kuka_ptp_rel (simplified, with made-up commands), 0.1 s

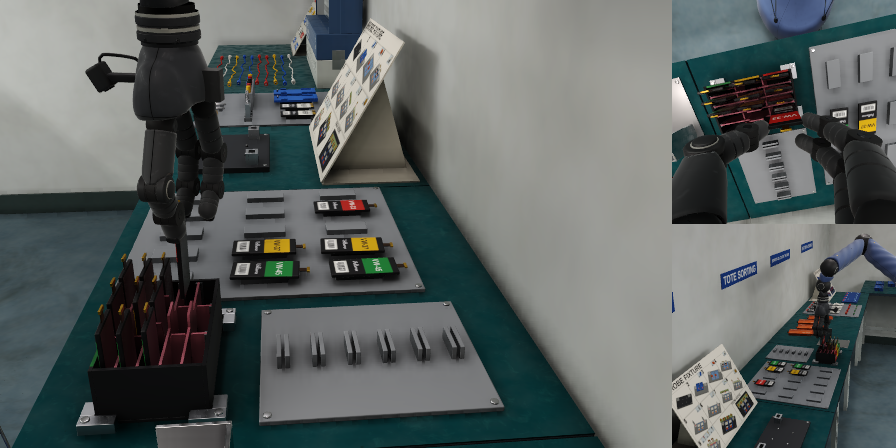R joints 133 57 -126 132 -75 17 95, 559 -333 155, 0 3 -100, 43 90 2, 37, tips 0 -31 176, 15 32 179, -15 26 177. Torso joints 592. Camera 535 -1006 416, 25 89 -39, 96 -27 0

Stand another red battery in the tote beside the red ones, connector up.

PTP_REL {A1 -1.01, A2 0.06, A3 -0.54, A4 0.08, A5 0.71, A6 -1.35, A7 -0.02}
GRIP(21.9)
